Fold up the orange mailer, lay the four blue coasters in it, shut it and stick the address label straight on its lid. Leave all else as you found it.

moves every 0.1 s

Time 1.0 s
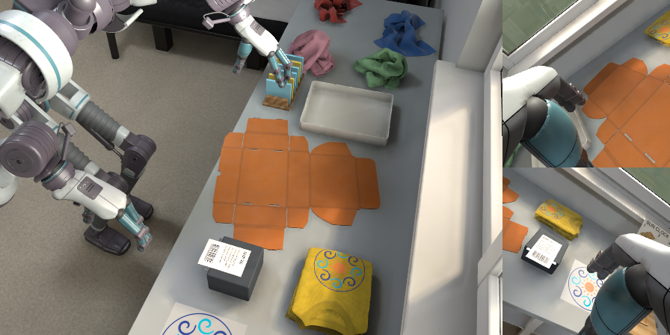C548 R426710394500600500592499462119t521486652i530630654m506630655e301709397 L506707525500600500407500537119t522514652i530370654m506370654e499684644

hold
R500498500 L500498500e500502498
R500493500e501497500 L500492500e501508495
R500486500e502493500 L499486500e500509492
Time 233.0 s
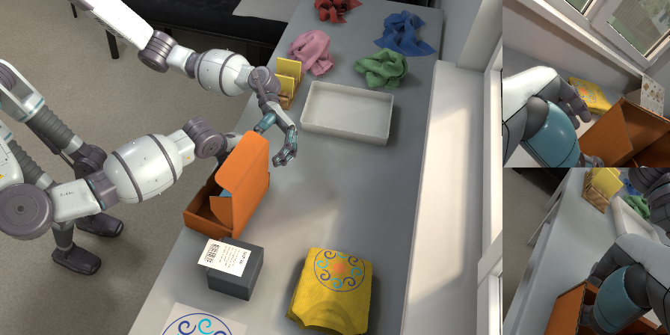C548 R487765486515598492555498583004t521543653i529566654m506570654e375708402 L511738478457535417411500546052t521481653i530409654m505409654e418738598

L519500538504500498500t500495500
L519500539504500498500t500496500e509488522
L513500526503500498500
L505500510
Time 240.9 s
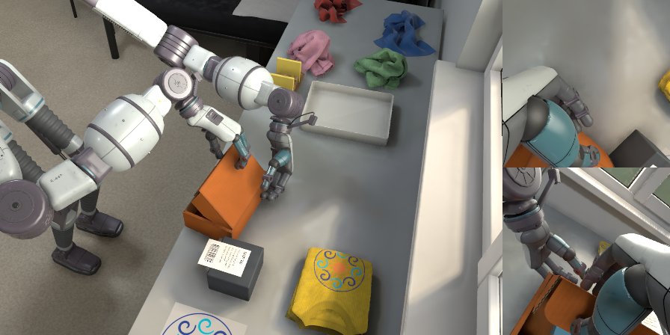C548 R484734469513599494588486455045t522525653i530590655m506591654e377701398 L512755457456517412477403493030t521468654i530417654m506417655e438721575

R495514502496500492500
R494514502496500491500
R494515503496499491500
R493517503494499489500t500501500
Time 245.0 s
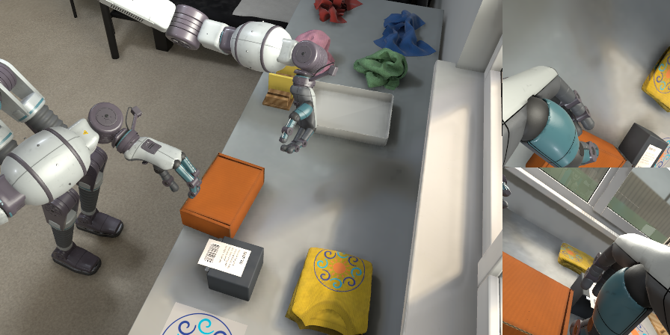C548 R454732439535592483582461459048t522524653i530592655m506592654e334690374 L525732482443522421461408503020t521462653i530422655m506422654e448708586

R475480445e445457476 L495492502494525480500
R475480445499500498500e443455481 L494492501494525480500
R476482449e446456486 L493495501494525481500
R485489468500500499500 L493495499494524481500
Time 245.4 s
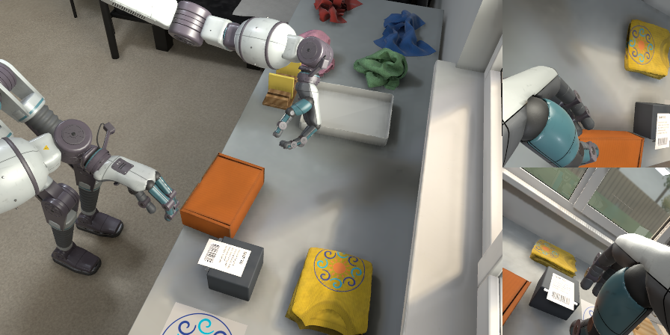C548 R443724417537591481581458459048t522524653i530592655m506592654e310672366 L522729484426535443442424529020t521462653i530422655m506422654e450703584

R495496488 L493495499494524481500
L493497499494525480500
L492497498493525480500
L490496497493524481500
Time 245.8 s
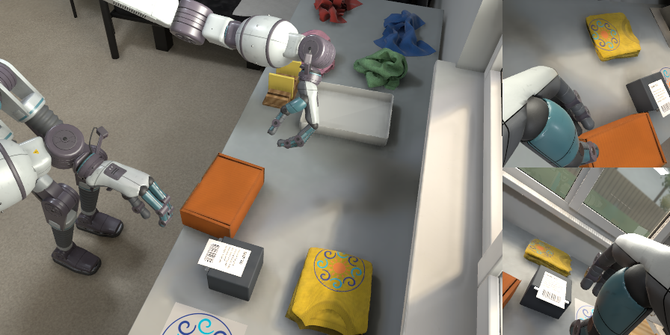C548 R442723414538591482581458459048t522524653i530592655m506592654e307669365 L519728484422553466438446557020t521462653i530422655m506422654e452701582

L489496498494524481500
L489495498494525480500
L489496498494525480500
L489497498494524481500
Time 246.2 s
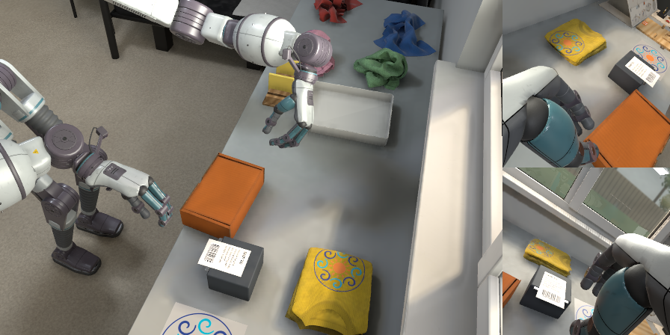C548 R442723414538591482581458459048t522524653i530592655m506592654e307669365 L514727484433573487451469581020t521462653i530422655m506422654e452700581

L489497499494524481500
L488497499494525481500e501499506
L488496500494525481500
L488496500494524481500
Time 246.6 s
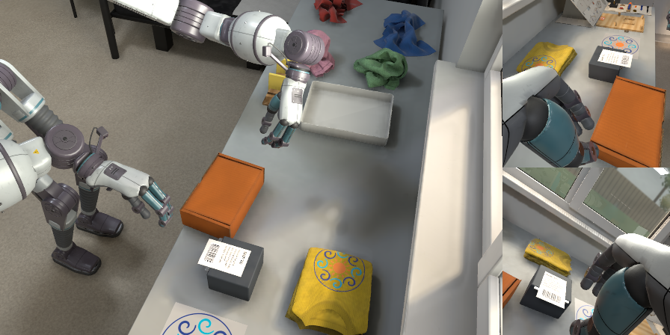C548 R442723414538591482581458459048t522524653i530592655m506592654e307670365 L510726484454589501477487597020t521462653i530422655m506422654e452700584

L488497500493524482500
L487498500494525482500
R500500500 L487498501494524481500
L487498501494524481500
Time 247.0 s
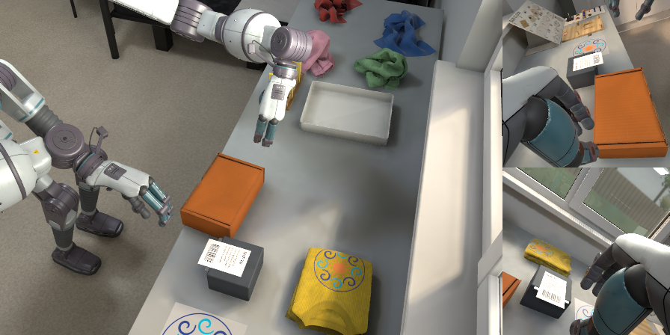C548 R442723414538591482581458459048t522524653i530592655m506592654e307670365 L506726485483598504511498599020t521462653i530422655m506422654e451702588

L488499502494523482500
L492499501496515489500
hold
hold
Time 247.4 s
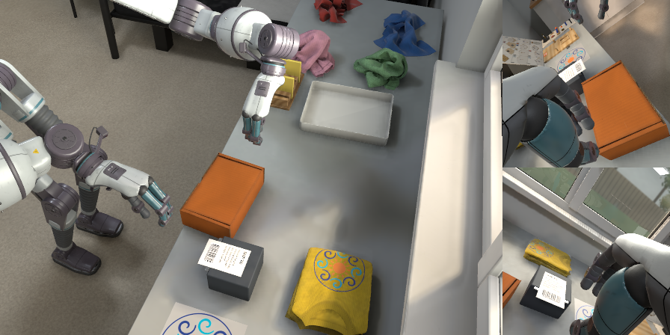C548 R442723414538591482581458459048t522524653i530592655m506592654e307670365 L503725485501600499532500595020t521462653i530422655m506422654e450704591

hold
hold
hold
R499499500
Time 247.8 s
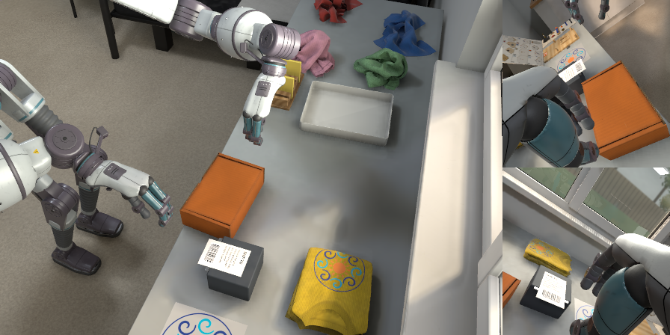C548 R442723414538591482581458459048t522524653i530592655m506592654e307670365 L504725485500600500532500595020t521462653i530422655m506422654e450704591

R499499500 L499499500
hold
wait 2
Rt500499500i499502500m500499500
Rt500491502i498511502m500489496
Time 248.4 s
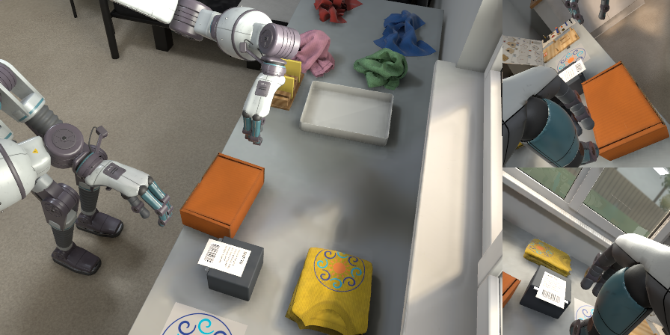C548 R442722414538591482581458459049t522523653i530593655m506592654e307669365 L503725485500600500532500595020t521462653i530422655m506422654e450704591

Rt499478502i495522502m501473476
Rt500473500i493531498m502465452
Rt501473497i494522497m502475446
Rt500482496i496515496m502490465
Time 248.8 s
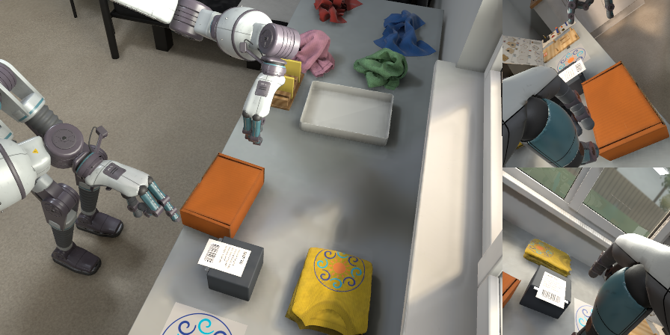C548 R442722414538591482581458459077t522493653i523625654m508555601e307669365 L503725485500600500532500595020t521462653i530422655m506422654e450704591

Rt500490498m501497488
Rm500500496
hold
hold
hold
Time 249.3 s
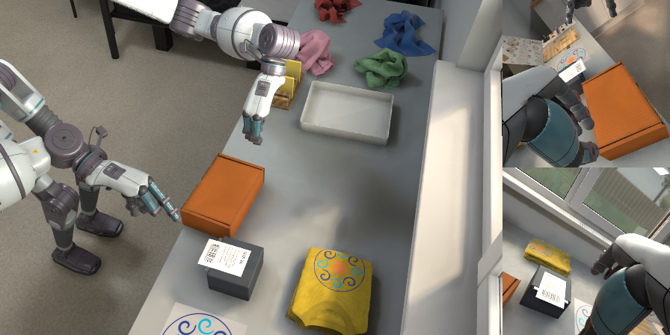C548 R442723414538591482581458459085t521486652i522629653m508555593e307669365 L503725485500600500532500595020t521462653i530422655m506422654e450704591

hold
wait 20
R502502501498499496500t500508501i500490502
R505504501496498492500t500511501i500486502
R506506500496498490500t500513501i500485502
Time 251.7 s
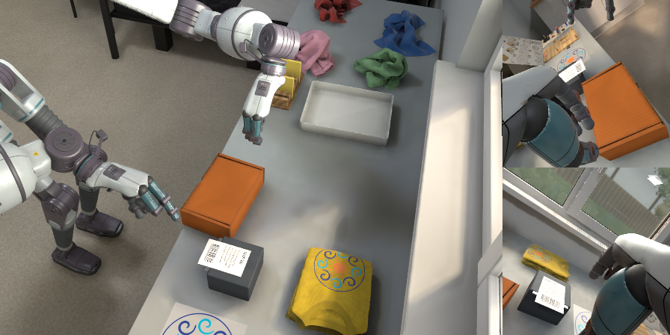C548 R443723414544587479579451462070t521495653i522618655m508555593e307671366 L503725485500600500532500595020t521462653i530422655m506422654e450704591

R506506500496497489500t500511500i500488500
R506506500496497489500t500511500i500489500
R506507501496497490500t500511500i500489500
R506507501496497490500t500511500i500490500
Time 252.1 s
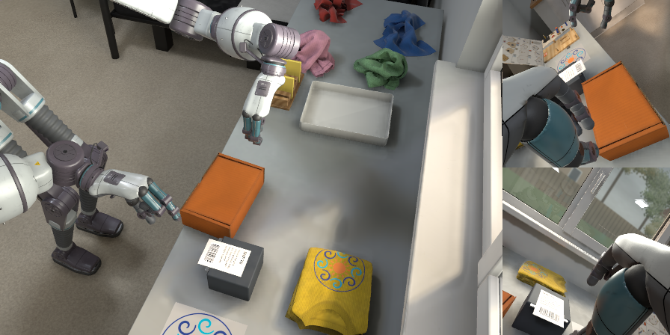C548 R447726414558578477572438468050t522509653i522604655m508555593e305674367 L503725485500600500532500595020t521462653i530422655m506422654e450704591

R506507500496498490500t500511500i500489500
R506507500496498490500t500511500i500489500
R507508500496498490500t500510500i501489500
R507509500496497490500t500509500i501489500e503510503
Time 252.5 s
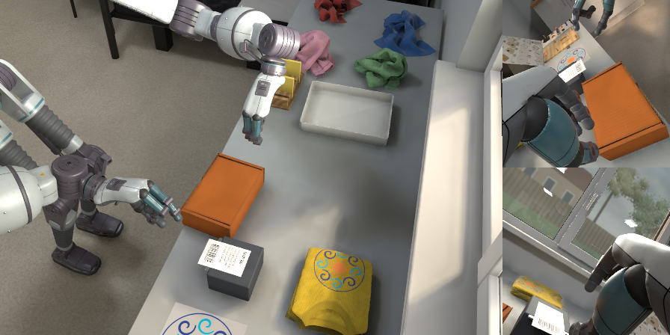C548 R450728414569568474563426474030t521522653i522590655m508554593e305680368 L503725485500600500532500595020t521462653i530422655m506422654e450704591

R506510500496497490500t500509500i500495500
R506510500496498490500t500509500i500495500
R506513500496499490500t500501499i500496499
R506513499496499490500t501507499i502488498m500500497
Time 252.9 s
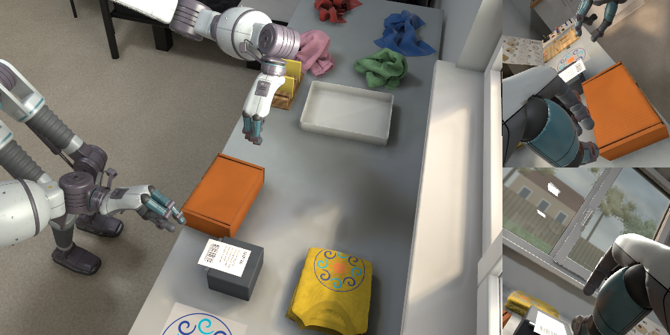C548 R453732414579555472552417481020t521529653i523584654m508554593e307685370 L503725485500600500532500595020t521462653i530422655m506422654e450704591

R505513499496499491500t500501500i500499500m501500500
R504514499497499493500t500503501m500500501
R504514499498499494500t500502500i499500500m500500501
R504514499498499494500t500509498i501490498m500500497
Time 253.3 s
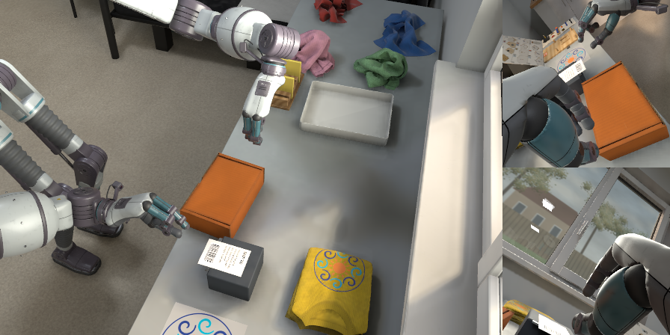C548 R455737413584546472543411485014t522533653i523581654m509554593e309692373 L503725485500600500532500595020t521462653i530422655m506422654e450704591

R503514499498500494500t500502500i500499500m500500501
R503514499498500494500t499498501i499504501m500500501
R503514500498500495500
R503514499498500495500
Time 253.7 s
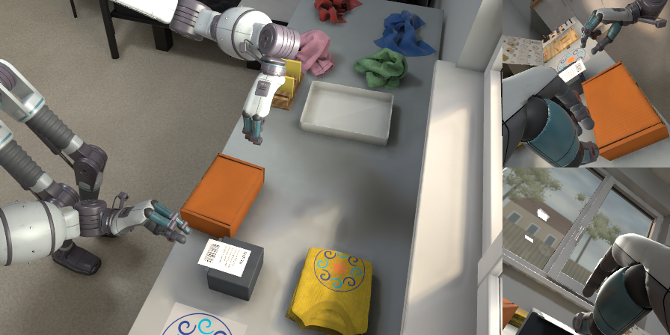C548 R456743413588538471536407488015t521533653i523582655m509554593e311698375 L503725485500600500532500595020t521462653i530422655m506422654e450704591

R503514499499500495500t500499500e508511506
R503514499499500495500i500501500
R503512499498500495500
R501509500
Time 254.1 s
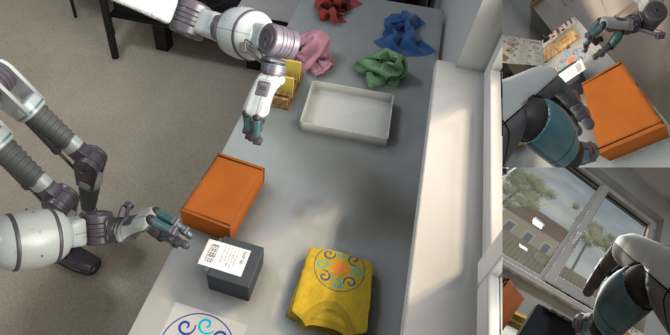C548 R457748412590531470529405490016t521533653i523583655m509554593e314703378 L503725485500600500532500595020t521462653i530422655m506422654e450703591

hold
hold
hold
R508507497
R515513494
